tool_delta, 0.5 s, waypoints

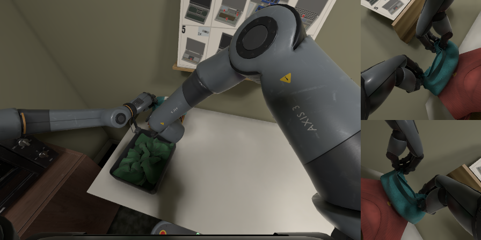R -29 468 489, 20 74 64, -23 -60 76, 0, tips 16 45 120, 25 59 125, 6 57 125, -13 52 121. L -146 472 518, 14 75 64, -60 58 -55, 0, tips 17 -49 120, 25 -65 125, 6 -59 124, -13 -56 120. Base. Head 0 49. Camera 590, 0 75 66, 100 0 0

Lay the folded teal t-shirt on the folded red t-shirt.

R508479504514507500500t505525486i498480492m500489495r500500500 L510520501486507500500t505478487i498522491m500507497r500500500 B500500500
